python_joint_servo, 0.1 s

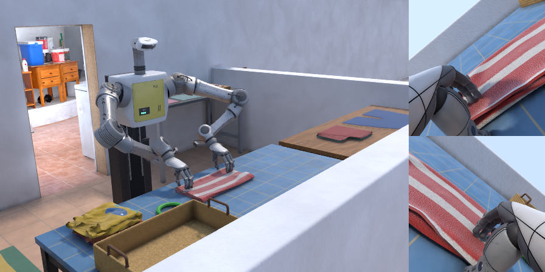R joints 64 46 -113 126 -2 -84 123, 517 -111 24, 21 0 -98, 98 1 21, 59, tips 12 13 134, 25 88 136, 7 88 135, -11 89 132. L joints 58 55 -109 128 -7 -79 119, 516 169 24, 21 0 -98, -98 0 -21, 59, tips 12 -13 134, 25 -88 135, 7 -89 135, -12 -89 131. Torso joints 747. Base. Camera 1906 -1326 810, -69 67 -28, 71 71 -3
right.servo_j([1.125, 0.802, -1.974, 2.205, -0.031, -1.463, 2.147])
right.gripper.move(0.059)
right.move_thumb(0.012, 0.013, 0.134)
right.move_index(0.025, 0.088, 0.136)
right.move_middle(0.007, 0.088, 0.135)
right.move_ring(-0.011, 0.089, 0.132)
left.servo_j([1.019, 0.965, -1.910, 2.231, -0.127, -1.375, 2.076])
left.gripper.move(0.059)
left.move_thumb(0.012, -0.013, 0.134)
left.move_index(0.025, -0.088, 0.135)
left.move_middle(0.007, -0.089, 0.135)
left.move_ring(-0.012, -0.089, 0.131)
torso.move(0.747)
base.move(0.000, 0.000, 0.000)

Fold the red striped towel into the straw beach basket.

right.servo_j([1.123, 0.800, -1.975, 2.202, -0.039, -1.466, 2.149])
right.gripper.move(0.050)
right.move_thumb(0.013, 0.018, 0.134)
right.move_index(0.025, 0.083, 0.136)
right.move_middle(0.007, 0.083, 0.135)
right.move_ring(-0.011, 0.084, 0.132)
left.servo_j([1.016, 0.964, -1.911, 2.226, -0.135, -1.376, 2.078])
left.gripper.move(0.050)
left.move_thumb(0.013, -0.017, 0.134)
left.move_index(0.025, -0.083, 0.135)
left.move_middle(0.007, -0.083, 0.135)
left.move_ring(-0.012, -0.084, 0.131)
